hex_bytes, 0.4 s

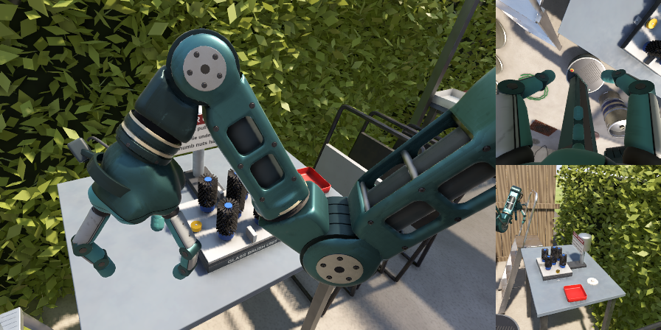R -96 322 253, 0 100 0, 85 0 53, 82, tips 0 -50 152, 43 25 153, -43 25 153. Base. Camera 624, 6 57 82, 100 -10 0

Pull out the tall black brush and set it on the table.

7FD7FE7FF80080080070E8008008008008008008008008009167F66FD
